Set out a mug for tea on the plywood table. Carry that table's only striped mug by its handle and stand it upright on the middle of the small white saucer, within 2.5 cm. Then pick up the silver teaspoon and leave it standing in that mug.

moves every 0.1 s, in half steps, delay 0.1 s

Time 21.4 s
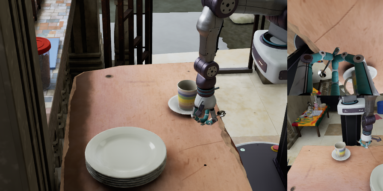C532 R553747603506600503433502575004t500487611i505503610m494504609e557634605

R500460522498438478500
R500460522496438476500
R500462522492438476500
R500462522490438475500
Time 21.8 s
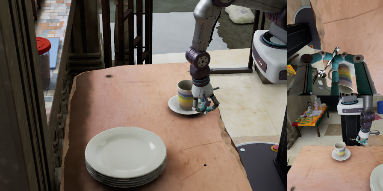C532 R553738608519598508408515537004t500487611i505503610m494504609e558628609

R500462522488440475500
R500462522486440473500
R500464524482442471500
R500464526480444471500
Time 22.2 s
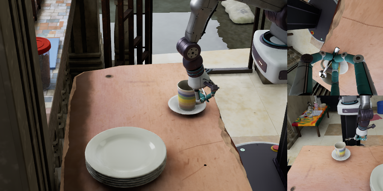C532 R553730613533594511406534491004t500487611i504503610m494504609e557625614

R500466530476446470500
R500466532474448468500
R501468536469450466500
R501472540465454466500
